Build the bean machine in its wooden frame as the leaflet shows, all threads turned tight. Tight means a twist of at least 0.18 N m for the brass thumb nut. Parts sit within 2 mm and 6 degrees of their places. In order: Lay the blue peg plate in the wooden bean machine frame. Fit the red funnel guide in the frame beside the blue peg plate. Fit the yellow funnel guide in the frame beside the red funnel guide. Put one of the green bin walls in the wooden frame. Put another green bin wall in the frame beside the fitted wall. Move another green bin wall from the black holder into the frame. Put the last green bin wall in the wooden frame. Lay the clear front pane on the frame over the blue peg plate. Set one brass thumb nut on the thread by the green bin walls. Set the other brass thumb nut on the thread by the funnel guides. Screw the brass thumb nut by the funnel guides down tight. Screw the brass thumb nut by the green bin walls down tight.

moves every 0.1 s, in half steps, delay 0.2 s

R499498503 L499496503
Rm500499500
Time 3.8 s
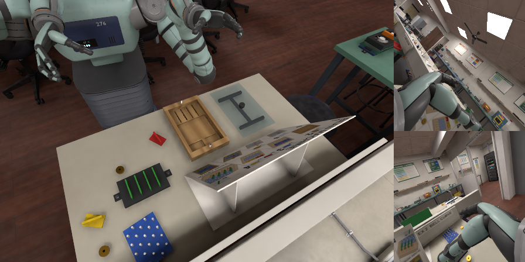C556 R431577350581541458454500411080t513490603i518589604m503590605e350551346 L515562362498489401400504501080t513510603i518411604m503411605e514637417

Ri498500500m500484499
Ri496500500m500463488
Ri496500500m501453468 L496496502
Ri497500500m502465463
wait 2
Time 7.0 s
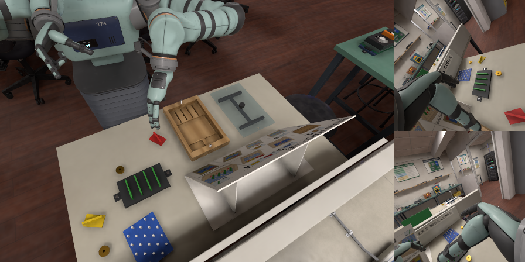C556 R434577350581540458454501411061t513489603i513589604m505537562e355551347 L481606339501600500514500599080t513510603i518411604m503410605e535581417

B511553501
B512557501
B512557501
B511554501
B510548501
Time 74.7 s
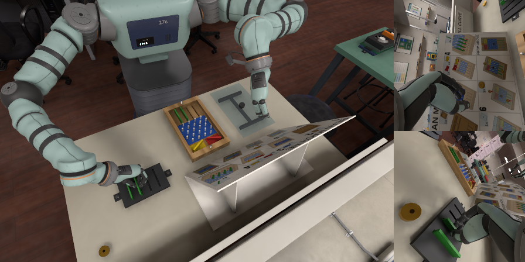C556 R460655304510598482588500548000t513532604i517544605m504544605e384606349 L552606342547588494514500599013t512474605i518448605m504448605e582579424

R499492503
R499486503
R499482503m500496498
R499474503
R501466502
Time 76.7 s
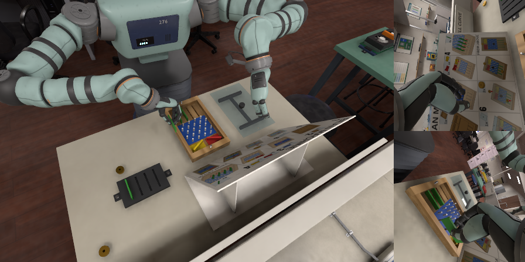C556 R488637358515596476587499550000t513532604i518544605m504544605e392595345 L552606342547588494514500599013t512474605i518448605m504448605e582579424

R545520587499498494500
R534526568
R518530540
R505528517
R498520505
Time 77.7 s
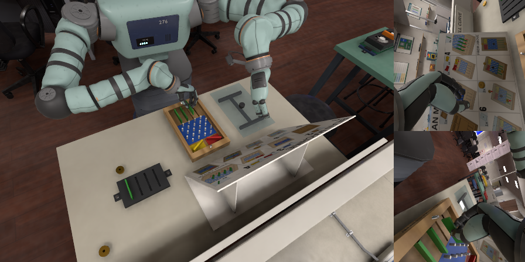C556 R499648381519595475586496551000t513532604i518544605m504544605e407606345 L552606342547588494514500599013t512474605i518448605m504448605e582579424

hold
R500500504495496504500
R502504506492494506500
R502508506
R502510504
R499512503497500499500
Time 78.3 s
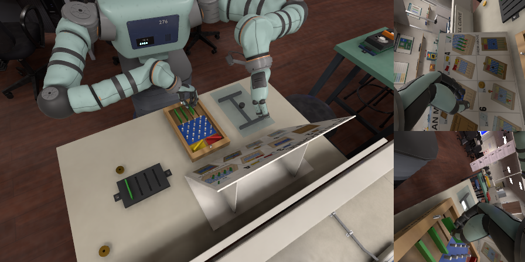C556 R500649382517595472584500554000t513532604i518544605m504544605e410606345 L552606342547588494514500599013t512474605i518448605m504448605e582579424

R499512503
R499510503
R499506503
R498502501
R498500501
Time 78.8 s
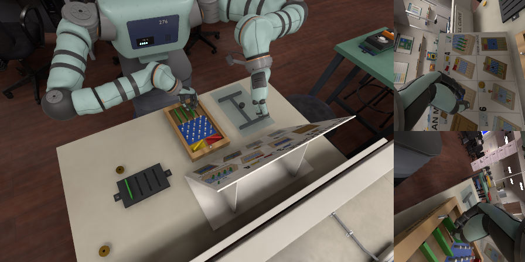C556 R500653382517594471584501554000t513532604i518544605m504544605e410609346 L552606342547588494514500599013t512474605i518448605m504448605e582579424

R496500502
R494500501
hold
R496498500
R496498502501500502500
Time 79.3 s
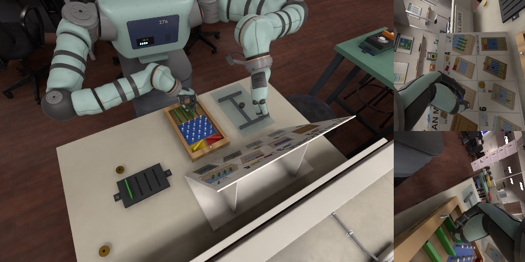C556 R500654381517594471584501554000t513532604i518544605m504544605e409609346 L552606342547588494514500599013t512474605i518448605m504448605e582579424

R498500505503500503500
R500500504508500503500
R499500503511500504500
R498500501511500506500
R500502500511500506500
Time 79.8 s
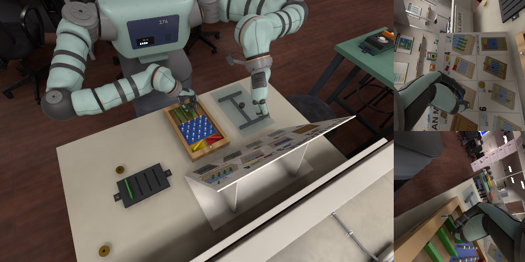C556 R499654382514596477584500554000t513532604i518544605m503544605e409608346 L552606342547588494514500599013t512474605i518448605m504448605e582579424

R502502499
R500502500
R498500501500500500500
hold
hold
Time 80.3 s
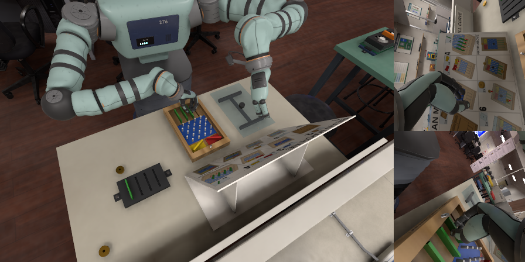C556 R500655381512598481584500554000t513532604i518544605m503544605e410608345 L552606342547588494514500599013t512474605i518448605m504448605e582579424

Rt500505499i500497499m500498499
Rt499500500i500499500m500499500
Rt500499500i500501500m500501500
Rt500499500i500502500m500502500
Rt500498500i500503500m500503500
Rt500497500i500503500m500503500
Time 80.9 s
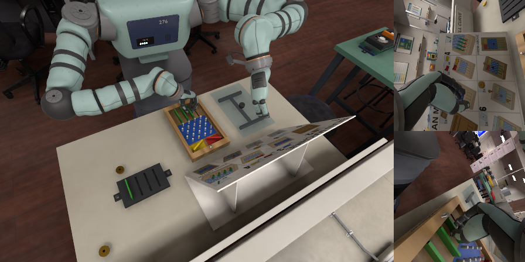C556 R500655381512598481584500554002t512530604i518545606m503545605e410608345 L552606342547588494514500599013t512474605i518448605m504448605e582579424

Rt500496500i500505500m500505500
Rt500498500m500505500
hold
hold
hold
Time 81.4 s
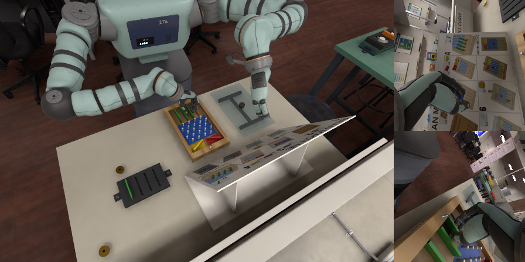C556 R500655381512598481584500554011t512527604i518551606m503551605e410608345 L552606342547588494514500599013t512474605i518448605m504448605e582579424

R498496501
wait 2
R499496503
R499494503
R498490501
R498486501
R499478503
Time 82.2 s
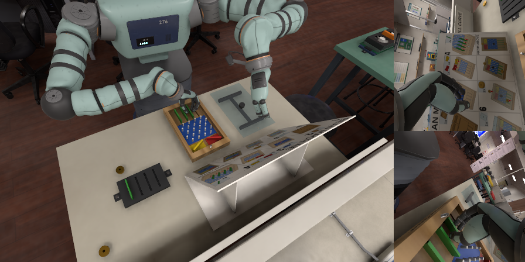C556 R500654381512597481584500554012t512527604i518551606m503552605e410607345 L552606342547588494514500599013t512474605i518448605m504448605e582579424

R499468503
R491456489
R478444468
R465448445500502500500
R452468425
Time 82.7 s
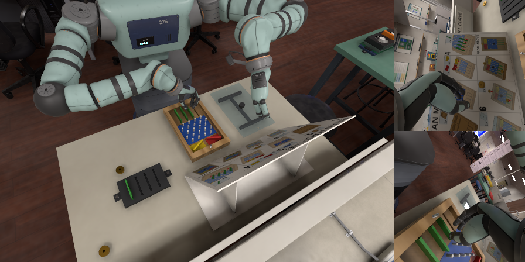C556 R497643376512597481585500553012t512527604i518551606m503552605e407599344 L552606342547588494514500599013t512474605i518448605m504448605e582579424

R445480413500502500500
R444484411
R445488413501502502500
R446490412501504502500
R446492412
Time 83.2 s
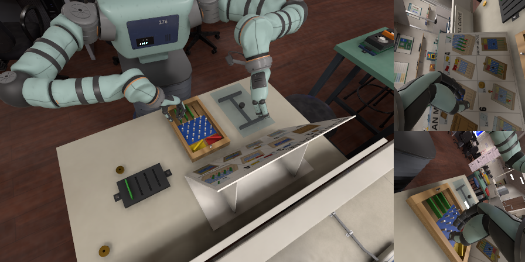C556 R482639351511598482586500552012t512527604i518551606m503552605e387594346 L552606342547588494514500599013t512474605i518448605m504448605e582579424

R445496413498502501500
R446500410498502501500
R446504412
R445506413498504501500
R446510412
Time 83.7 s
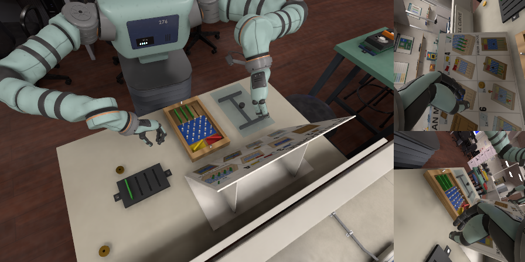C556 R469639328511598482586500550012t512527604i518551606m503552605e378595350 L552606342547588494514500599013t512474605i518448605m504448605e582579424

R446512412
R447514414500502500500
R456520430
R472526456499502503500
R486524478
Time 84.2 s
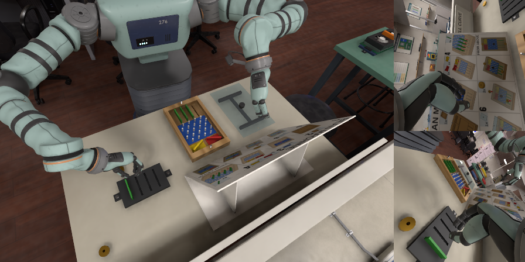C556 R455644304511598482587499549012t512527604i518551606m503552605e379599349 L552606342547588494514500599013t512474605i518448605m504448605e582579424

R495516493
R501520502
R502532504
R499534503e508514499
R501522502
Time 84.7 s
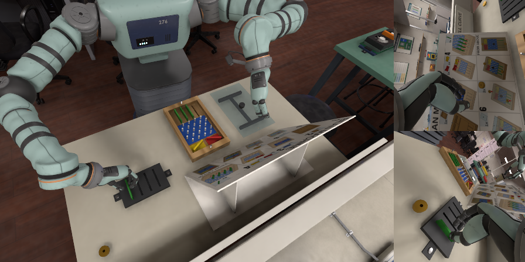C556 R453652301510598482588500548012t512527604i518551606m503552605e381603349 L552606342547588494514500599013t512474605i518448605m504448605e582579424

R501508502
R500502504
hold
hold
hold
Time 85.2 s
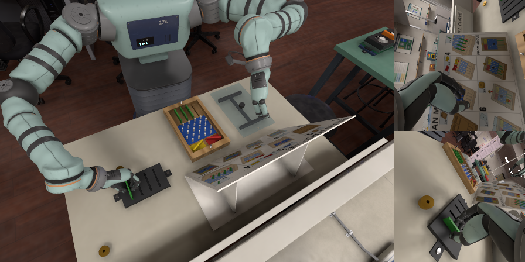C556 R453655301510598482588500548012t512527604i518551606m503552605e381604349 L552606342547588494514500599013t512474605i518448605m504448605e582579424

Rt500505500i500494500m500495500
R501496502
Rt500505500i500493499m500495500
Rt500505500i500494499m500495500
Rt500502500i500498500m500495500
Rt501503499i499497499m500499499
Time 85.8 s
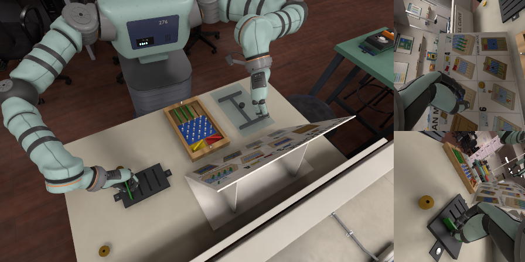C556 R453655301510598482588500548002t512531605i518545606m503546606e381604349 L552606342547588494514500599013t512474605i518448605m504448605e582579424

Rt501508497i499495497m500499498
Rt501512496i499493497m500498498
R499496503t501511496
R499492503i499492497
R499486503m501497499
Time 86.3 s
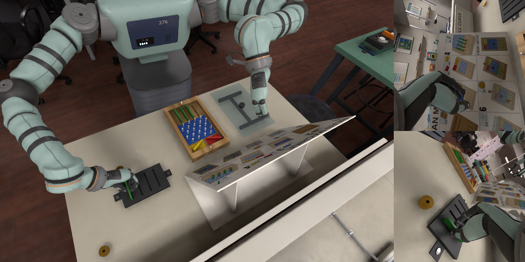C556 R453655301510598482588500548000t513533604i518545605m503546605e381604349 L552606342547588494514500599013t512474605i518448605m504448605e582579424

R501480502
R501474502
R499468503
R503456512
R514438527
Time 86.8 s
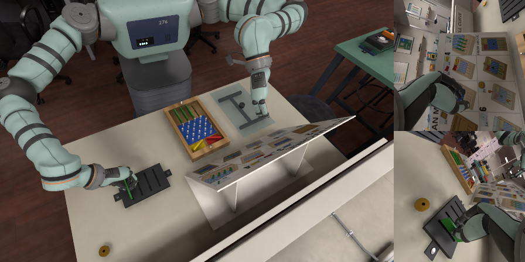C556 R454649301510598482588500548000t513533604i517545605m504546605e381602349 L552606342547588494514500599013t512474605i518448605m504448605e582579424

R530440548497500499500
R544462570
R552476584499498498500
R555482587498498496500e502488499
R556486589497498497500
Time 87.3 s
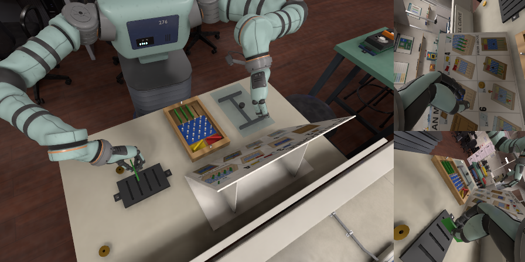C556 R462638316511597480588501548000t513533604i517545605m504546605e377596350 L552606342547588494514500599013t512474605i518448605m504448605e582579424

R555486592
R555490592499498498500
R556494589498498496500
R556498589498498496500
R556498589498498496500
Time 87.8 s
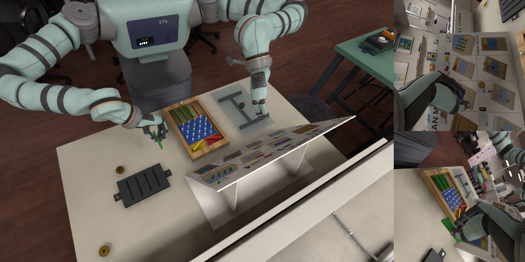C556 R479636343513596477587500549000t513533604i517545605m504546605e381593348 L552606342547588494514499599013t512474605i518448605m504448605e582579424

R554502588498498496500
R554506588
R554508588498498496500
R554510590498498496500
R554514588498498496500
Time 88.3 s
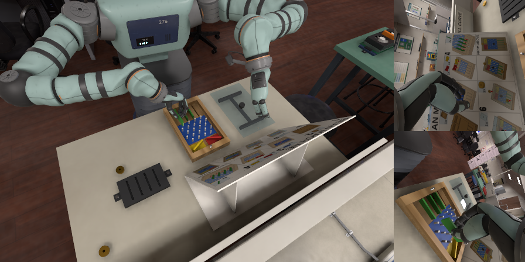C556 R495638367516596475586499551000t513533604i517545605m504546605e397594344 L552606342547588494514500599013t512474605i518448605m504448605e582579424

R550522585500498496500
R538528567500500496500
R520530537
R506526515m500496498
R500518504
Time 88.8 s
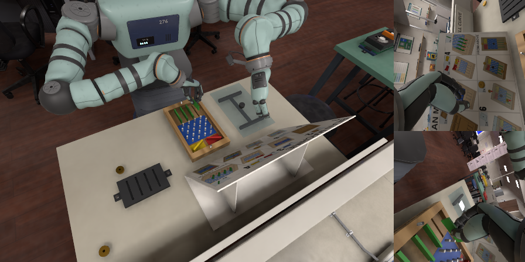C556 R505645384518595475586497551000t513533604i517545605m504546605e415602345 L552606342547588494514500599013t512474605i518448605m504448605e582579424

R498510501
hold
R499498503
hold
hold
hold
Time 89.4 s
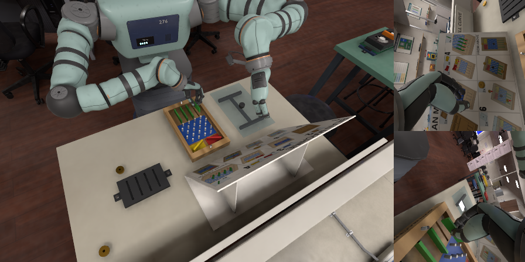C556 R505648384518595475586497551000t513533604i517545605m504546605e415605345 L552606342547588494514500599013t512474605i518448605m504448605e582579424

R499506503498502501500
R502516504498506501500
R502516506
R500514504
R499510503
R498506501
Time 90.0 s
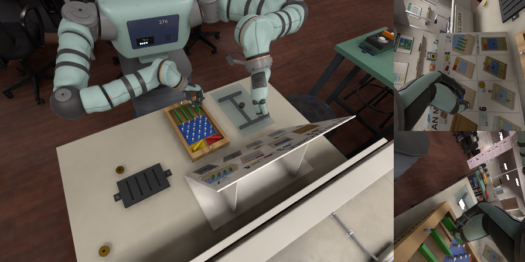C556 R506652385517595474587498549000t513533604i517545605m504546605e416608346 L552606342547588494514500599013t512474605i518448605m504448605e582579424

hold
R496500502
hold
R496498500
R494498501
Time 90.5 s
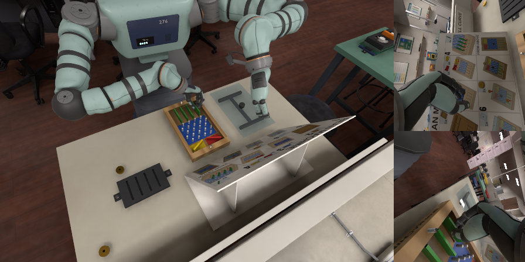C556 R505653385517595474587498549000t512533604i517545605m504546605e416609346 L552606342547588494514500599013t512474605i518448605m504448605e582579424

R494498501
R496500502
R500500504503500501500
R500500504507500506500
R499500503509500507500
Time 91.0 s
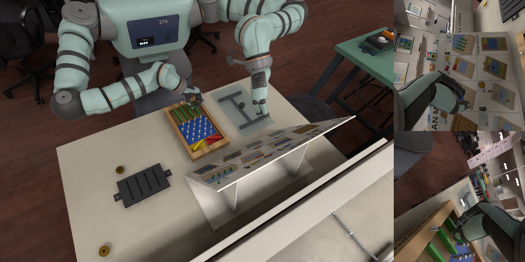C556 R505654385517595475587497549000t513533604i517545605m504545605e415610346 L552606342547588494514500599013t512474605i518448605m504448605e582579424

R498502501511500506500
R500502500511500506500
R500502500508500503500
R500502500
hold
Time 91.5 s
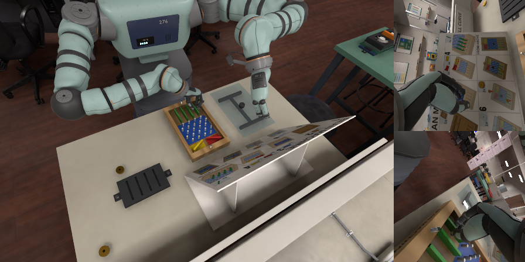C556 R505655385512598483587498549000t512533604i517545605m504545605e416608346 L552606342547588494514500599013t512474605i518448605m504448605e582579424

R498498501
hold
hold
Rt500505499i500496499m500498500
Rt499500500i500499500m500499500
